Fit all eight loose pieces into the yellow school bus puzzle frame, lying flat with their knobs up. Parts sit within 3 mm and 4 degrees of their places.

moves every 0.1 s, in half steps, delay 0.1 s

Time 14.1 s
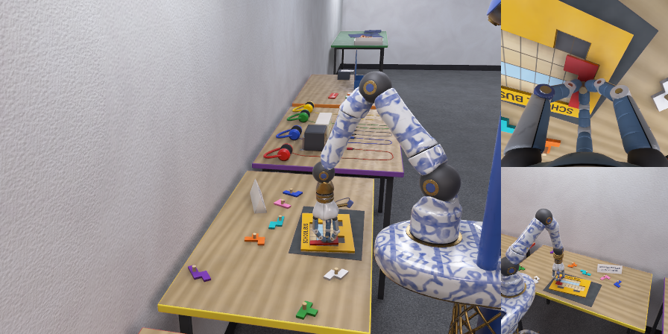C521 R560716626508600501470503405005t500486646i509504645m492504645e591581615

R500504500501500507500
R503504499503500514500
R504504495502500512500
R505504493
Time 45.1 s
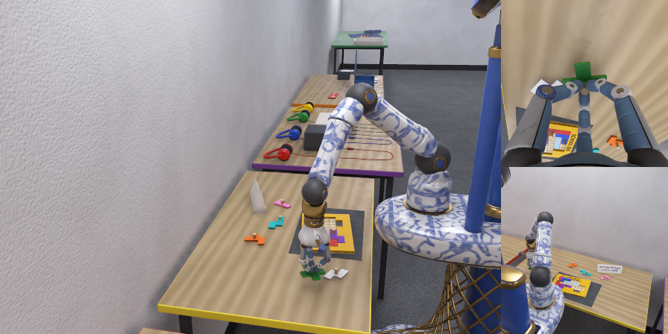C521 R541708572500600500410500543006t500489645i510505645m490505646e580589613

R527498584500566500500
R527498584501566498500
R525500583501566498500
R525500583501566498500
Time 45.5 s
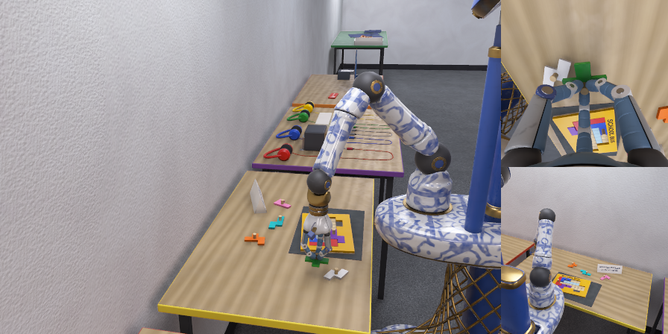C521 R547708590500600499442500581006t500489645i510505645m490505646e587581618

R527500584503568499500i484492490
R528500582503566499500
R526498581500566500500
R525498583500566500500
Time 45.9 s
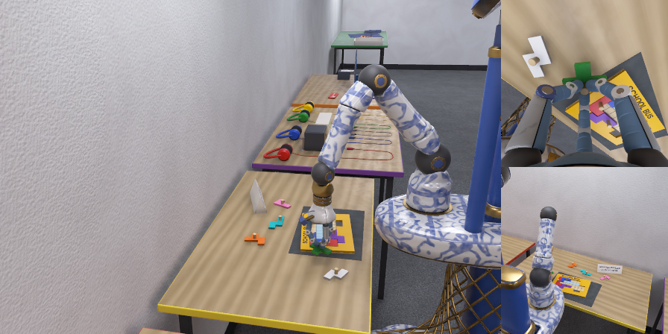C521 R553708607500600500487500599006t500489645i510505645m490505646e592577622

R527500584501566498500
R527500584501566498500
R525500578500564500500e513492530
R523500573502560501500e512494527
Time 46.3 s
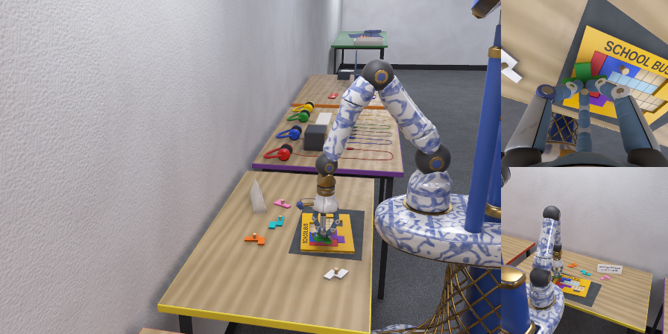C521 R558708625500600499536501593006t500489645i510505645m490505646e596574627

R521500563503550499500
R516498548501538498500
R510498533501526498500
R505500518502514501500
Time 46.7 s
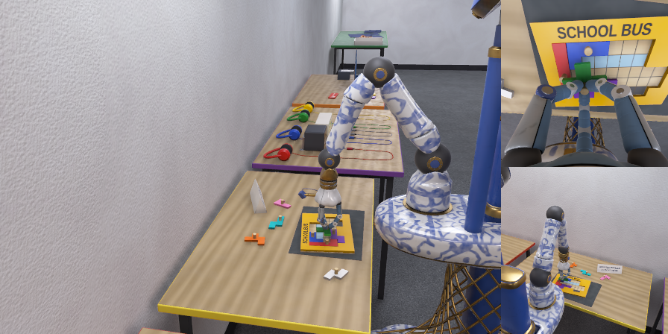C521 R562708637500600499566500575006t500489645i510505645m490505646e598573633

R501500507502506501500
hold
hold
hold
R500512500497500497500
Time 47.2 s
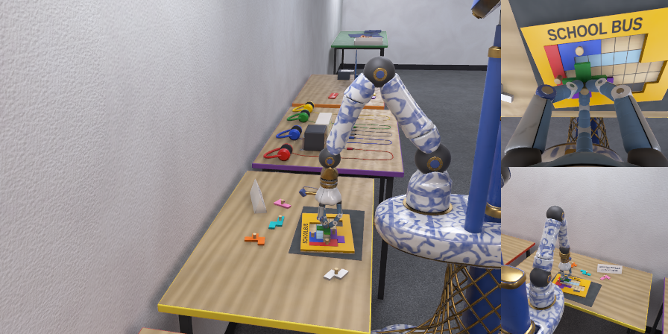C521 R563708639500600500569500572006t500489645i510505645m490505646e598573633

R498526499496498494500
R498530499
R498526499498500499500
R500518500
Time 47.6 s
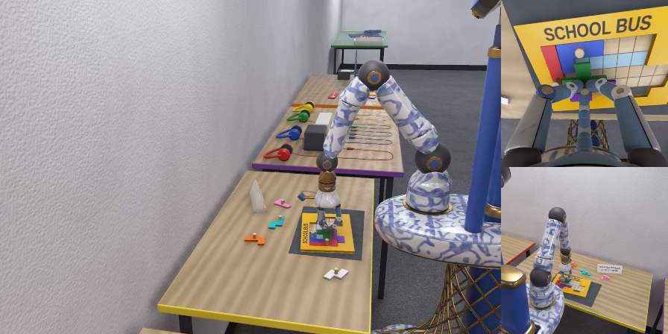C521 R562713639503600498568499573006t500489645i510505645m490505646e593577635

R500512500
R500508500
R500508500
R501508498
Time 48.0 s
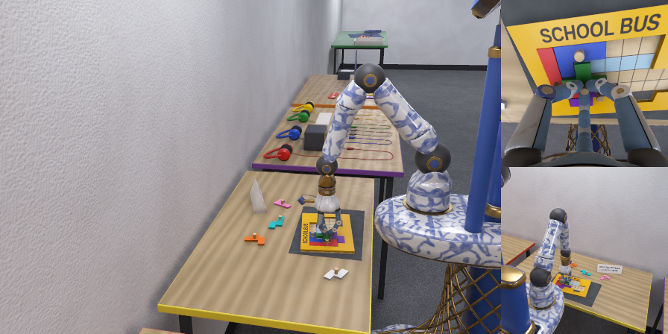C521 R562715639503600498569500573006t500489645i510505645m490505646e591578636

R502508496
R501506498
R500506500
Ri484493490m517489488
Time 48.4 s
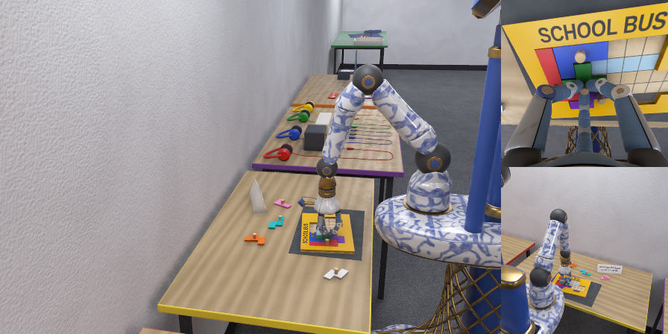C521 R562717638503600498569500573006t500489645i510505645m490505646e590579636

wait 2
Rt500506497i492496496m509495495
Rt500501500i500500501m500500501
Rt500499500i501500500m499501500
Rt500498500i501501500m499501500
Rt500498499i501501499m499501499
Rt500497499i502501499m498501499
Rt500494500i505503500m494503500
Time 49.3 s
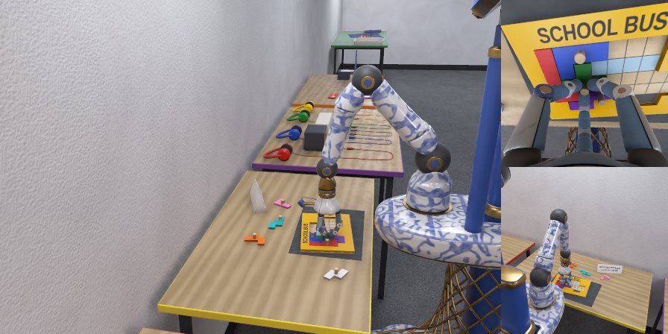C521 R562718638503600498569500573011t500487645i512507646m488506646e590579636

Rt500495501i505503501
Rt500496501m496503501
Rt500498501
R500490500
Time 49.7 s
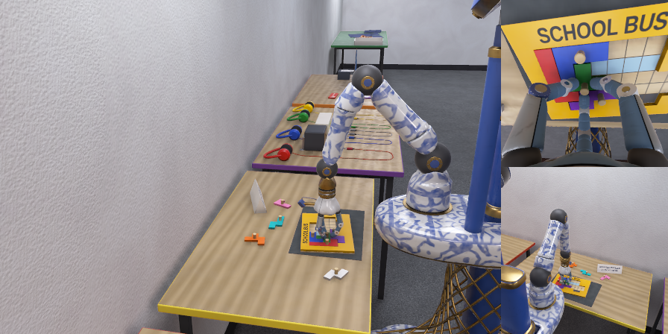C521 R562718638503600498569500573022t500481646i516509646m483509646e590579636

R500476500
R488462502m499500500
R466456503
R439462504
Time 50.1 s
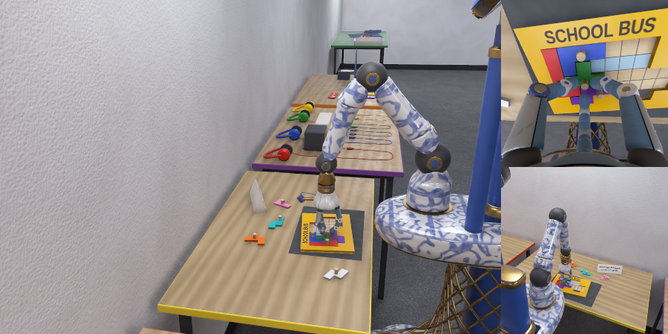C521 R561712638502600498569500573023t500480646i517510646m483510646e593577635

R419478506
R405492507502498501500
R401498507e458536506
R401500507501500503500
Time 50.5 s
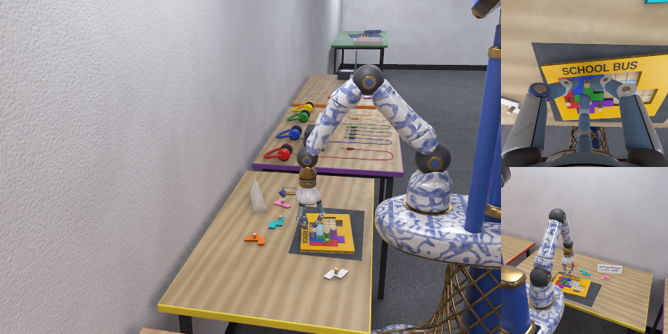C521 R543708640503600499568499573023t500480646i517510646m482510646e590579634

R402500510
R399500507501498503500
R402500505501498503500
R405500507
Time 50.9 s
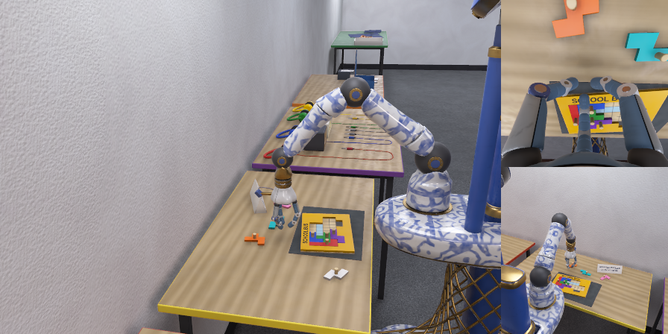C521 R519708641502600499568499574023t500480646i517510646m482510646e578591635

R407500508500500504500
R416500507
R434500506503500503500
R453500504
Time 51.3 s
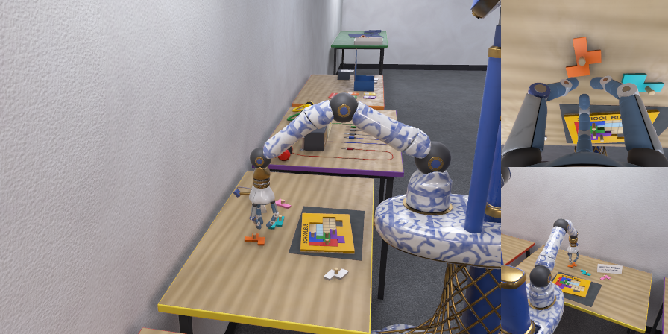C521 R503708643501600499568500574023t500480646i517510646m482510646e572601635

R471500503
R486500503
hold
hold
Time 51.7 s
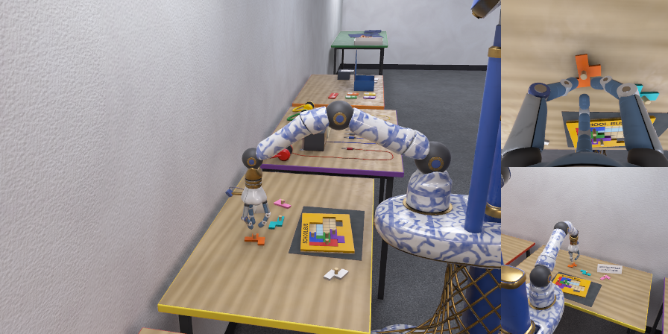C521 R497708643500600500568500574023t500480646i517510646m482510646e568607634

hold
R498518499
R499536497
R499542497
R500538500t500502500i498499500m502499500
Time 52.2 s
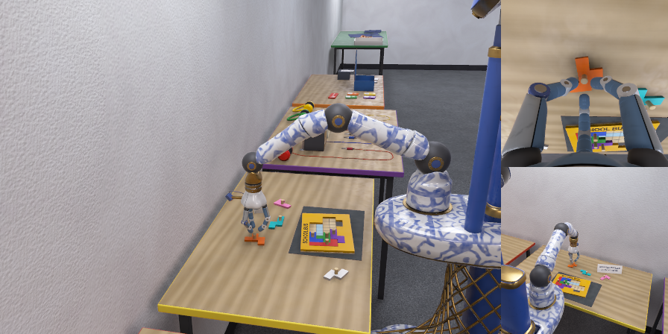C521 R497713643500600500568500574023t500480646i517510646m482510646e567609634

R500528500t500505500i496498500m504498500
R500520500
Rt500505500i496498500m504498500
Rt500505500i496498500m504498500
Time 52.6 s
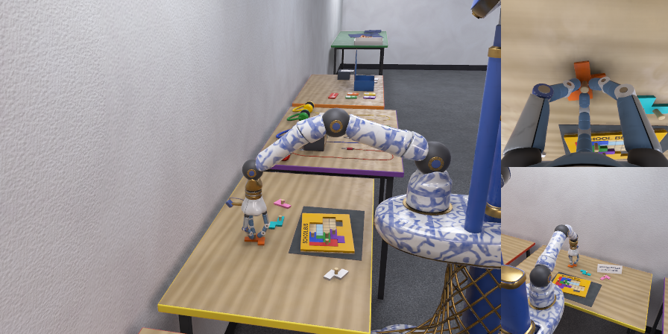C521 R497718643500600500568500574016t500485646i514508646m486508646e566613634

Rt500505500i496498500m504498500
Rt500505500i496498500m504498500
Rt500503499i496498498m504498498
Rt500508495i489493493m511493493
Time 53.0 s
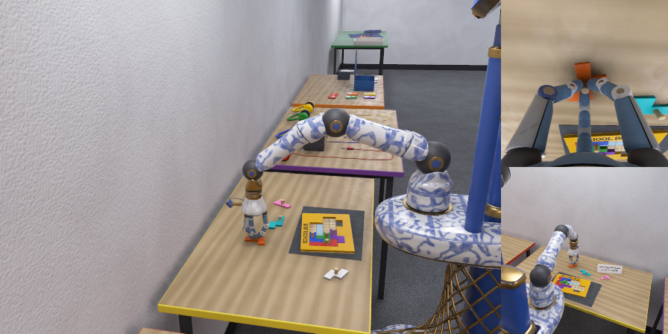C521 R497718643500600500568500574010t500489647i511507647m488507647e566613634

Rt500512492i483490488m517490488
Rt500513492i482490488m518490488
Ri483491489
hold
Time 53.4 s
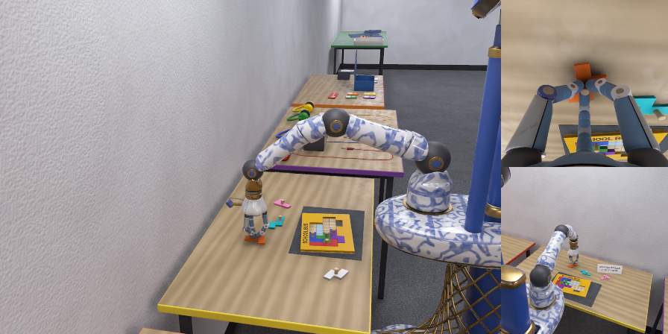C521 R497718643500600500568500574006t500490645i510505645m490506646e566613634

hold
R500482500
R502464501500496500500
R514456502500480500500e519462512
R529462504500462500500
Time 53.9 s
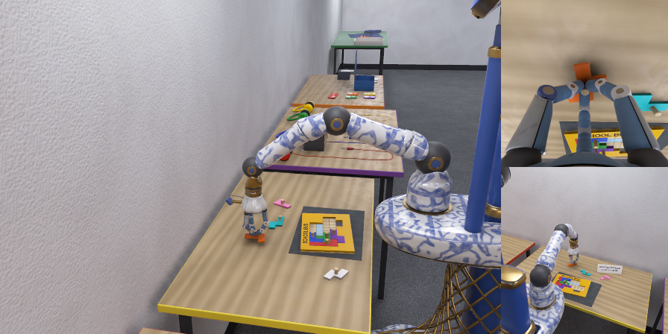C521 R497715643500600500567500574006t500490645i510505645m490506646e567611634

R538474508500446500500
R545484506498436499500
R545492506499432497500
R547494507501432498500
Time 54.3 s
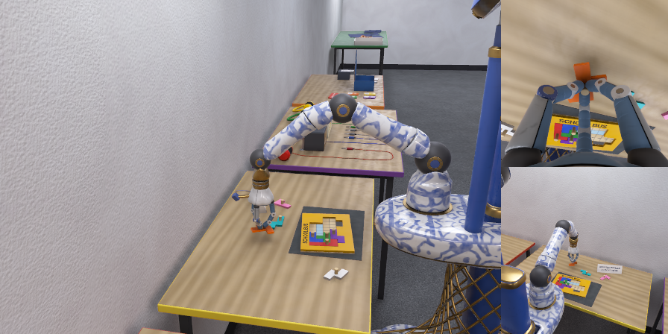C521 R504709644499600500536500593006t500490645i510505645m490506646e572601638

R545498506500434500500
R545498506500434500500
R547498507501432498500
R547498507499432497500
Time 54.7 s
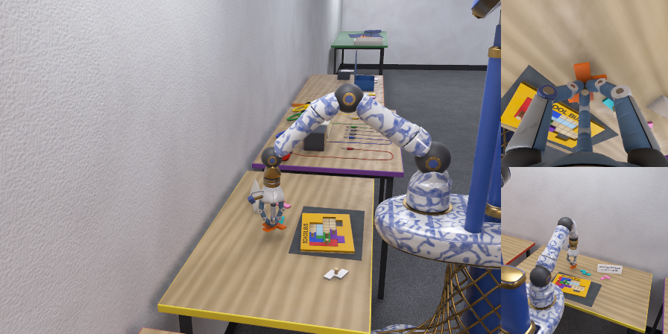C521 R514708646499600500486500599006t500490645i510505645m490506646e578594643

R547500507498432499500e526482535
R545500506500434500500e527482533
R547500507500432500500
R545498506501434498500
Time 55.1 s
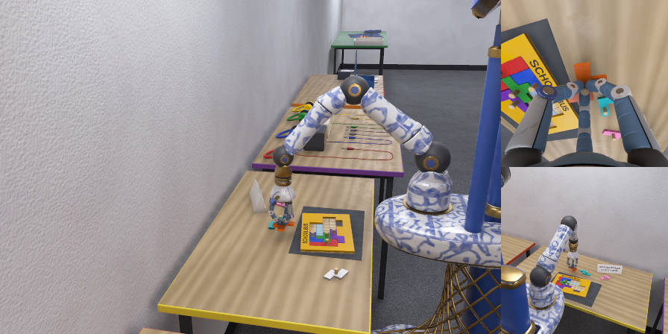C521 R526708647499600500435499576006t500490645i510505645m490506646e585589651

R547498507501434498500
R545500506498432499500
R547500507498432499500
R547500507501432498500
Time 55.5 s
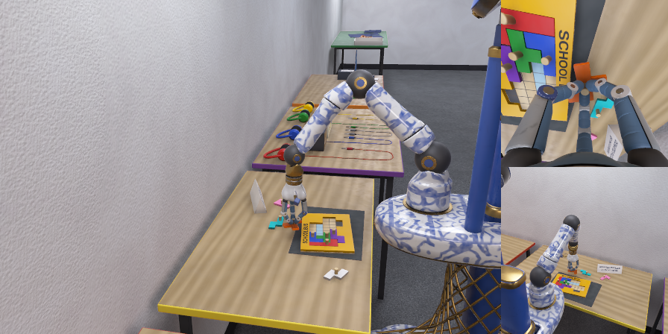C521 R535708649500600500407500535006t500490645i510505645m490506646e591585656

R546498505501434498500
R546500505500432500500i483492489
R547500507498434499500e531492529
R547500507498432499500e533494530
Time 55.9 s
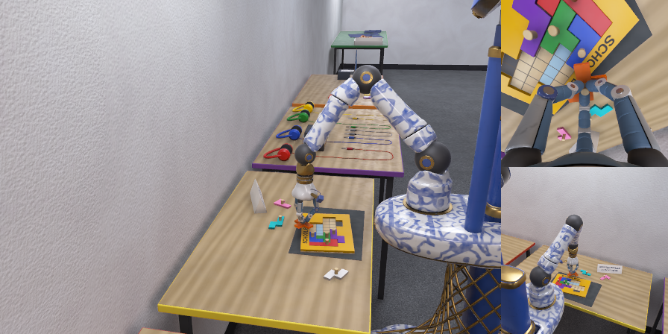C521 R544708650500600500400500493006t500490645i510505645m490506646e596583659

R543498507500436500500e531494524
R541500505501440498500e528494521
R535500504501450498500
R527500503500460500500
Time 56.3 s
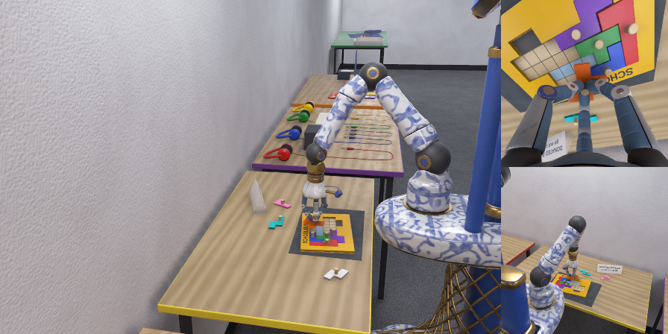C521 R555708651500600500418500443006t500490645i509506645m490506646e603581665

R518500503500474500500
R510500502500486500500
R504500500500494500500
hold
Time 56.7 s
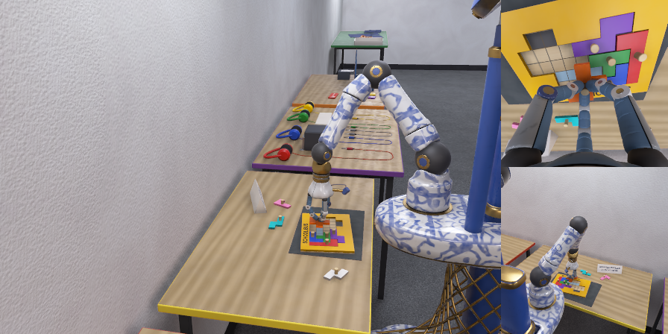C521 R558708652500600500428500431006t500490645i509506645m490506646e605581666

hold
hold
R501512503
R503524503
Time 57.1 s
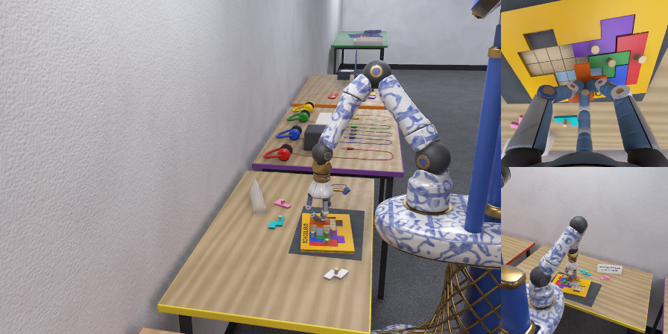C521 R558708652500600500429500430006t500490645i509506645m490506646e605581666

R501528503
R500524500
R500518500
R500514500
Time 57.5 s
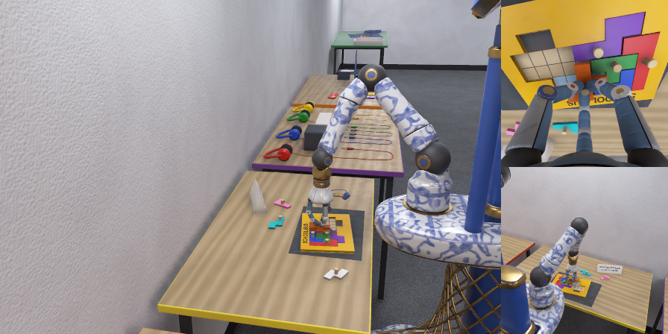C521 R558714652500600500429500430006t500490645i509506645m490506646e602584667

R500510500
R500508500
R501506498
R500506496501498503500
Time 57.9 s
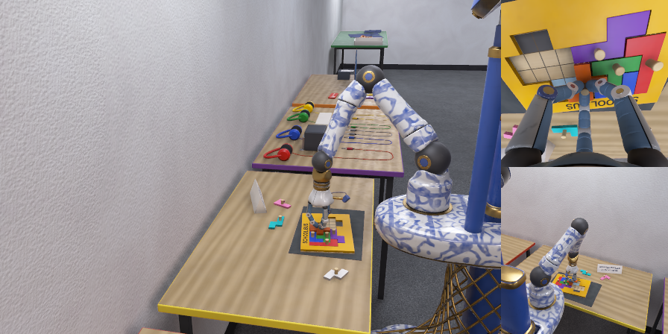C521 R558716652500600500428500430006t500490645i509506645m490506646e600585667

R499506497
R498506499500500500500i483493490
hold
R500502500
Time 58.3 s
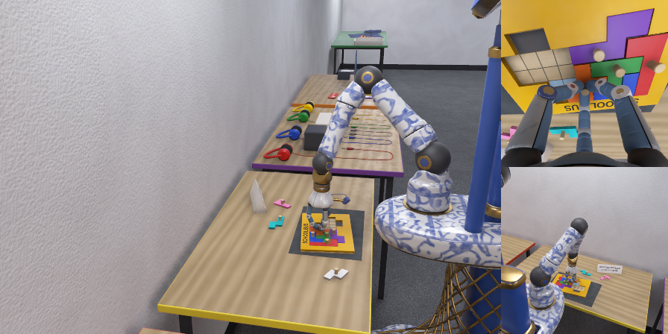C521 R558718652499600500429500430006t500490645i509506645m490506646e599586666

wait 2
Rt500506497i491496495m509495495
Rt500499500i499500500m501500500
Ri501500500m499500500
Rt500498500i501501500m499501500
Rt500498500i502501500m499501500
Rt500498500i502501500m498501500
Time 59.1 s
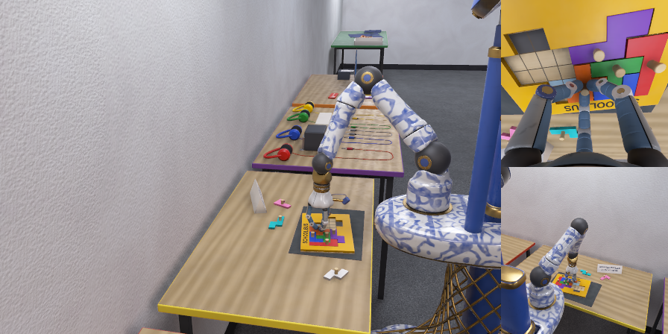C521 R558718652499600500429500430011t500487646i512507646m487507646e598586666

Rt500494500i506503500m495503500
Rt500494500
Rt500494501i504502501
Ri502501501
R500490500
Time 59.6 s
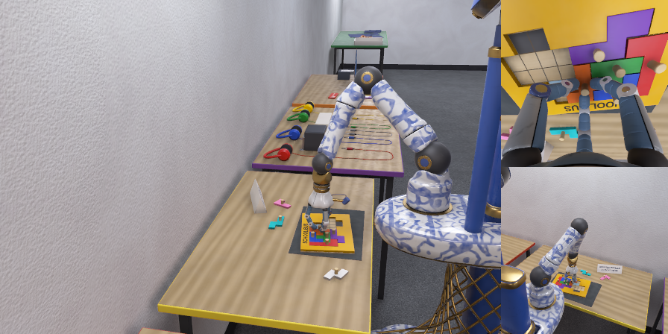C521 R558718652499600500429500430022t500482646i516509646m483510646e598586666

R500474500
R491460507500492500500
R471456522500476500500
R449464537500460500500
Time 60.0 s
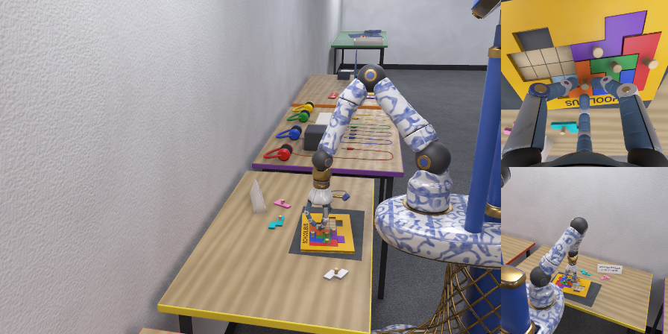C521 R557713652499600500431500428024t500480647i517510647m483510646e602583666

R433480549500446500500
R422492555500438500500e489558556
R421498557500436500500
R423500556500440500500
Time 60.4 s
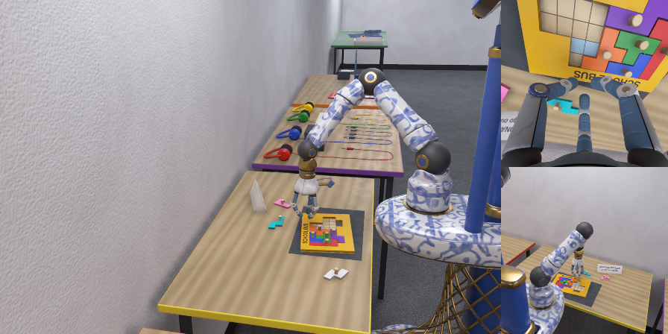C521 R544708662500600500461500408024t500480647i517510647m483510646e603591676

R427502553502442501500
R434502548502446501500
R447502538502456501500
R462500527501470503500
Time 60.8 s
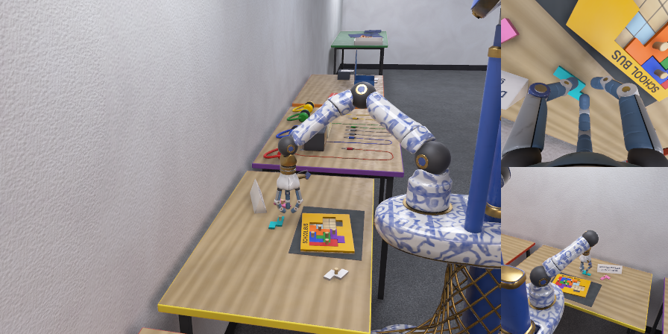C521 R527708674501600499507499400024t500480647i517510647m483510646e596606683

R476500516501480503500
R488500508
R497500503502496501500
R500500500
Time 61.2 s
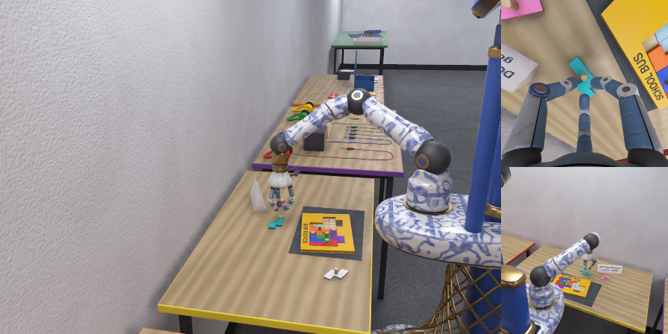C521 R523708677500600499519499402024t500480647i517510647m483510646e595609683

hold
hold
R499518497
R499538497
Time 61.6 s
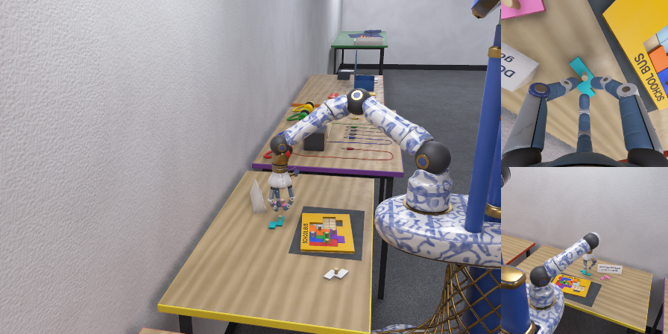C521 R523708677500600500520500402024t500480647i517510647m483510646e595608683

R499544497
R498540499t500503500i498499500m502499500
R500530500t500505500i496497500m504498500
R500518500t500505500e498514506
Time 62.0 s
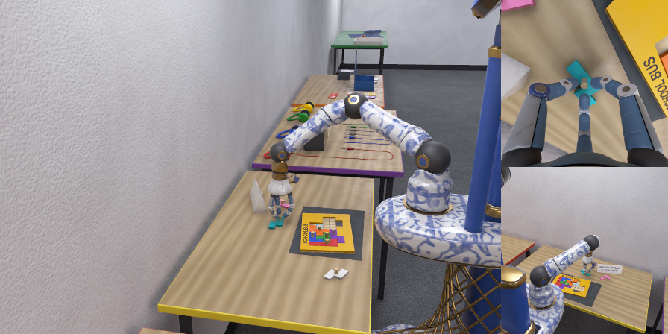C521 R522716677500600500520500402023t500480647i517510647m483510646e592613684

Rt500505500i495497500m504498500
Rt500505500i495498500m504498500
Rt500505500i495498500m504498500
Rt500505500i495497500m504498500
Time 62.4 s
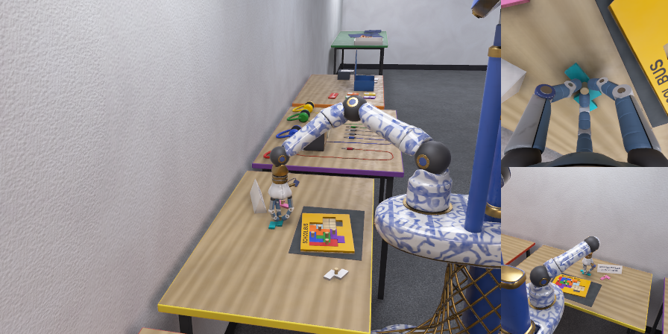C521 R522719677500600500520500402011t500488647i511507647m488507646e592615684

Rt500501500i498499499m501499500
Rt500506497i492495495m507495496
Rt500512493i485491490m514491491
Rt500515490i481488486m519489487
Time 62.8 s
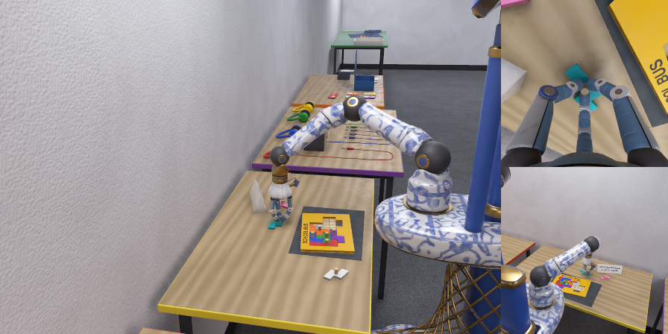C521 R522719677500600500520500402008t500489647i510506647m488507647e592615684

Rt500514491i482489487m518490488
Rt500513492
Ri482490488
R500498500
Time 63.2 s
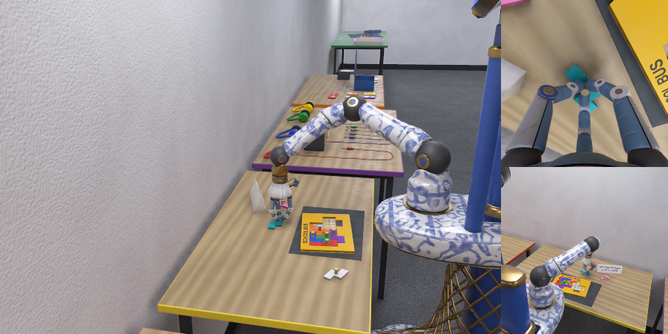C521 R522719677500600500520500402006t500490646i509505646m489506646e592615684

R500482500
R501464498500502500500
R506442496500506500500
R513430495500514500500
